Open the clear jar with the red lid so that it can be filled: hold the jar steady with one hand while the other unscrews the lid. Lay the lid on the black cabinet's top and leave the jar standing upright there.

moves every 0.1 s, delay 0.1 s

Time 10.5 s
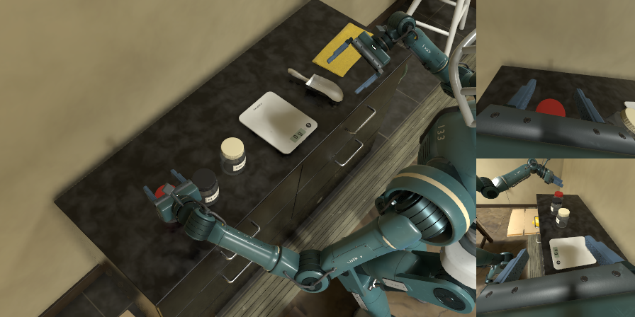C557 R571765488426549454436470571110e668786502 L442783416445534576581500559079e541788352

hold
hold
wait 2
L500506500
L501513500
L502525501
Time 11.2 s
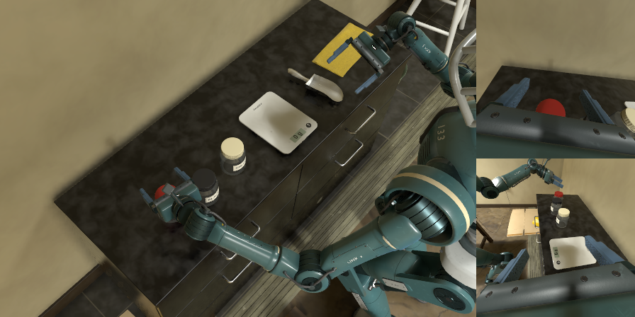C557 R571765488426549454436470571110e668786502 L442783416445534576581500559098e541788352

L502534502
L502541502
L502542501
L501540500e508508510
L501539500
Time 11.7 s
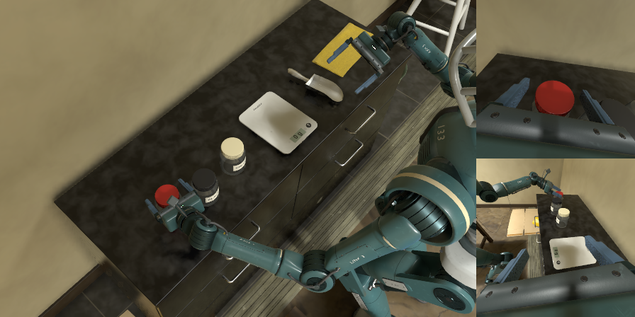C557 R571765488426549454436470571110e668786502 L443801416445534576581500559098e545792354

L500532500
L500522499500500500460
L500512500500500500460
L500506500500500500460
L500501500500500500460
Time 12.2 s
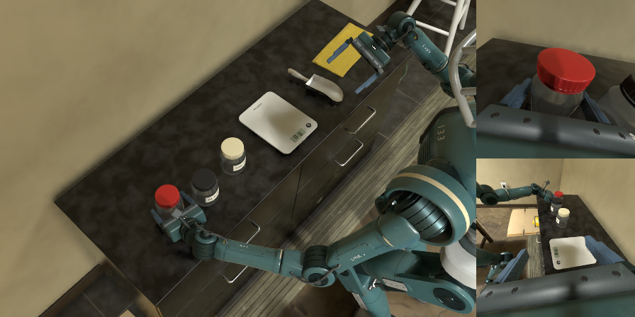C557 R571765488426549454436470571110e668786502 L443816416445534576581500559085e547794358

L500500500500500500490
L500500500500500500490
L500500500500500500490
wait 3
L500496500
L500490500
L500480500
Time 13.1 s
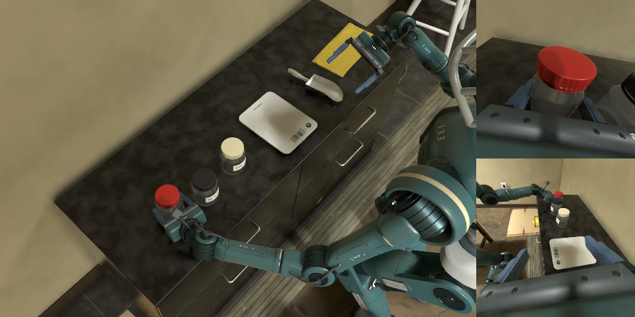C557 R571765488426549454436470571110e668786502 L443816416445534576581500559078e547794358

L500472500
L499466500e497496494
L499464500e496496495
L500463500e494495495
L500464500
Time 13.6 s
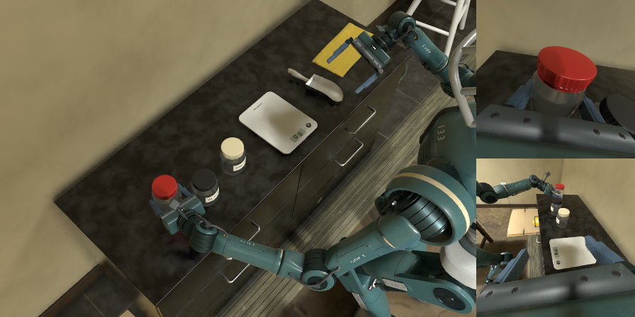C557 R571765488426549454436470571110e668786502 L443801416445534576581500559078e546792354

L499465500
L499469501
L500477500
L500485500
L500493500
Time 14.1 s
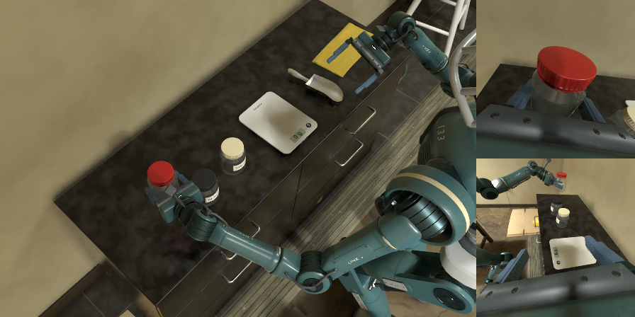C557 R571765488426549454436470571110e668786502 L443784416445534576581500559078e542788352

hold
hold
L500500500
hold
R499499499497503497500 L505499503499501500500
R496498497493507492500 L512499507499502500500
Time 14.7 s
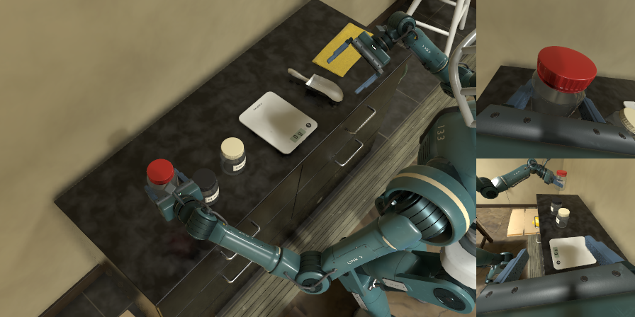C557 R571765488426549454436470571110e668786502 L443783416445534576581500559078e541788351

R493497494486513484500 L523498514498504501500e509507500
R490496492480519478500 L533498520497507502500e512510499
R488494490476525473500 L541497525496509502500e513510497
R487493488474529470500 L547498529496510502500e513510497
R486493488473532470500e462486500 L550497530496510502500e513509498
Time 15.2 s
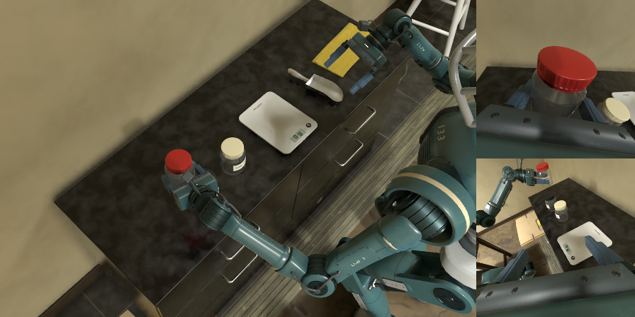C557 R567763485431559458456511589110e659782505 L457782424451536579586505551078e546792350

R486494488474534470500e461486496 L551498530496511503500e512508499
R486492488475536471500e468478503 L550499530497511503500e511507501
R486492488476538472500e476468511 L550501530497511502500e511507503
R487492489478540473500e480462514 L550501530497511503500
R487492488480541473500e479460512 L551502531497511503500
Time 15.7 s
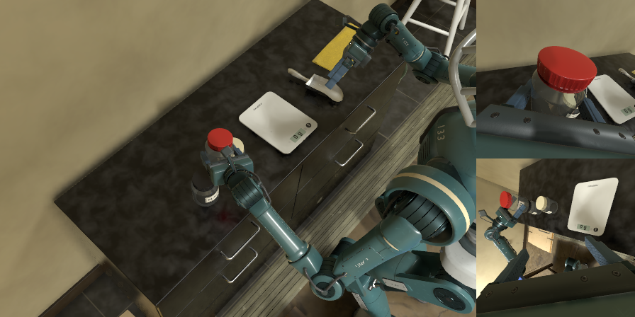C557 R559759478444576467531557576110e642771507 L484781440465540585593512533078e553796350

R486492488481543475500e478461507 L550503530497511503500
R486492488482544476480e477462502 L550503530498511503500
R487491488484545477500e478459500 L550504529498511503500
R487491488486545478500e479457498 L549505529498511503500
R486491489488546480500e479462493 L545505526498510502500
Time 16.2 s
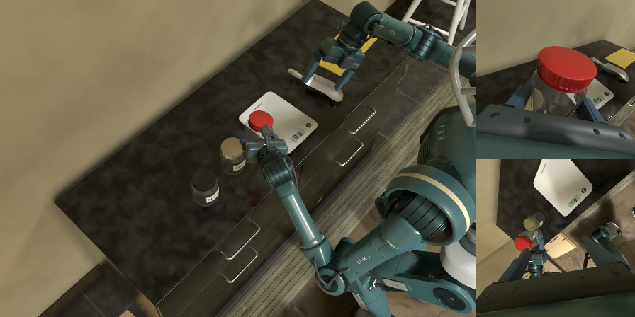C557 R552755472460589478591542505096e630750510 L511783456479543588597519514078e558800355

R485493489490545482500e478466488 L539505523499509502500
R483498490493539485500e478475484 L527503516499506502500
R481505492495531488500 L516502509500504501500
R479512495497519493500 L508501504500502500500
R478515498498509497500
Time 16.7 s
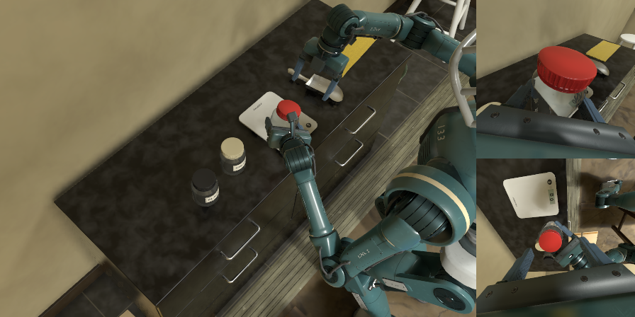C557 R543753467476596487576511435090e618734503 L529785466489544589597523500078e561802360

R483514500
R489509500500501500500
R495504499
hold
hold
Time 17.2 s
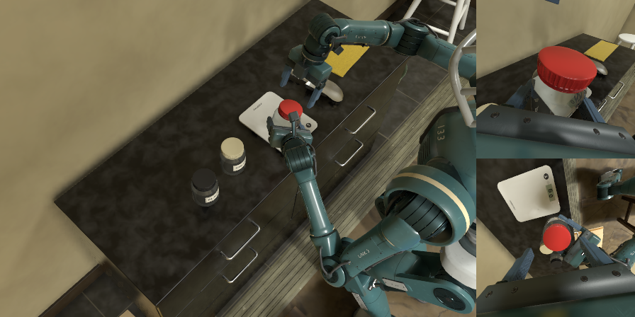C557 R536759466478597488570507429090e613735498 L530785466490544589597523499078e561802360

hold
R499505499500500500495
R497511498
R495519495
R494525494
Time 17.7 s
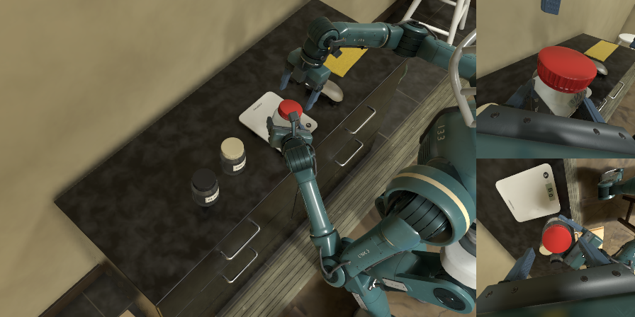C557 R535762465477597488570508429085e613736498 L530785466490544589597523499078e561802360

R494524494
R495518496500500500460
R497511497500500500460
R499505499500500501460
R500502500500500501460
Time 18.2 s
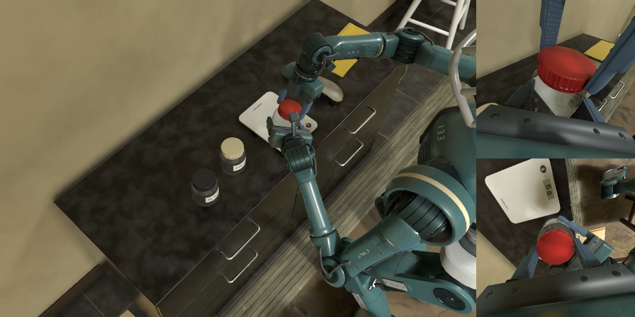C557 R533771463477597488570507429068e612741496 L530785466490544589597523499078e561802360

R500501500500500500490
R499501500500500500490
R499501500500500500490
R500501500
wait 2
R500501500502493501500
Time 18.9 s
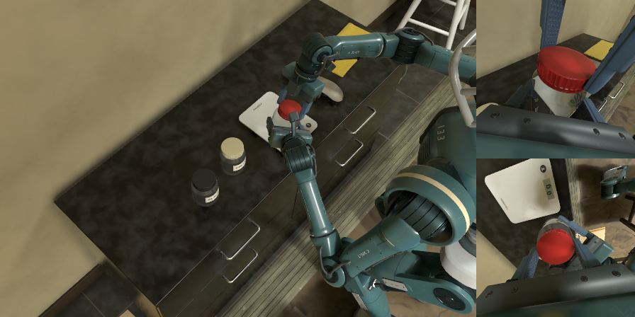C557 R533771463477597488570507429067e613741496 L530785466490544589597523500078e561802360

R500501500504483503500
R500501500508467505500
R500501500511454507500
R499501500513446508500 L501499500
R499500500513444508500
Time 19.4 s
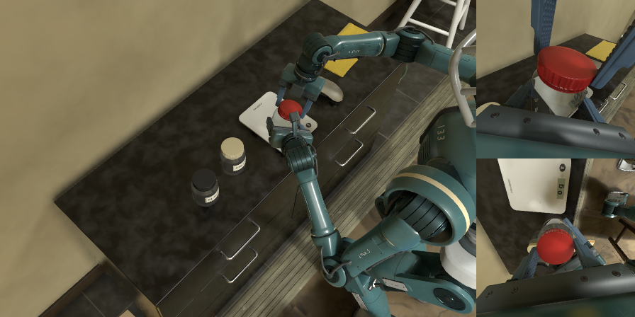C557 R533771463478597488592517464067e613740497 L529785466488544589597524501078e562802360

R499500499513444508500
R499500499513444509500
R499500499513444509500
R499501499512444509500
R499501499512444509500
